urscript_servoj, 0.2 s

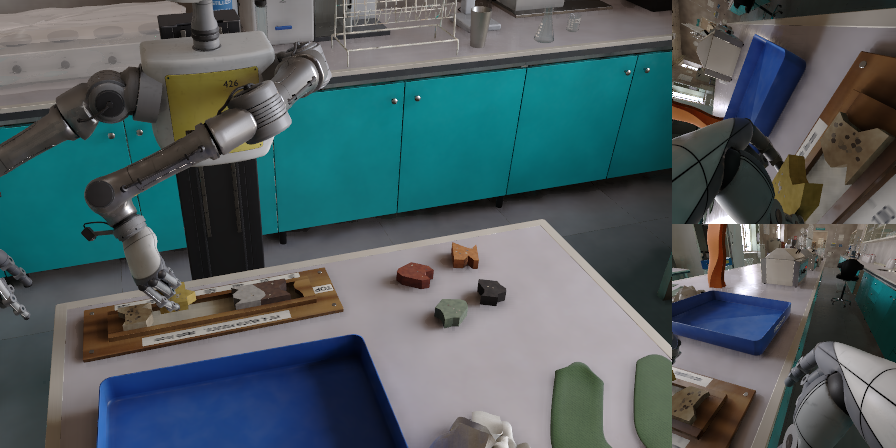R joints 5 66 14 97 -90 73 -166, 532 -433 972, -4 50 -86, 100 0 -5, 56, tips 11 2 134, 16 100 136, 7 47 80, -11 44 71. L joints 107 -1 -94 64 -104 94 -104, 542 -165 921, -10 49 -87, -99 -2 10, 34, tips 13 -14 134, 16 -80 135, 7 -48 68, -11 -47 60. Torso joints 679. Base. Camera 1639 -133 1799, -80 23 -56, 27 96 0
servoj([0.0898, 1.1444, 0.2470, 1.6983, -1.5749, 1.2686, -2.8940]) # right
rq_move(118) # right
set_thumb([0.011, 0.002, 0.134]) # right
set_index([0.016, 0.100, 0.136]) # right
set_middle([0.007, 0.047, 0.080]) # right
set_ring([-0.011, 0.044, 0.071]) # right
servoj([1.8727, -0.0222, -1.6400, 1.1185, -1.8142, 1.6347, -1.8163]) # left
rq_move(171) # left
set_thumb([0.013, -0.014, 0.134]) # left
set_index([0.016, -0.080, 0.135]) # left
set_middle([0.007, -0.048, 0.068]) # left
set_ring([-0.011, -0.047, 0.060]) # left
set_torso([0.679])
set_base([0.000, 0.000, 0.0000])

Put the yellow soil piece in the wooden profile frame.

set_middle([0.007, 0.047, 0.079]) # right
servoj([1.8485, -0.0301, -1.6372, 1.1130, -1.8384, 1.6350, -1.8123]) # left
rq_move(209) # left
set_thumb([0.010, -0.036, 0.130]) # left
set_index([0.018, -0.059, 0.130]) # left
set_ring([-0.011, -0.046, 0.060]) # left
set_base([0.000, 0.000, 0.0001])
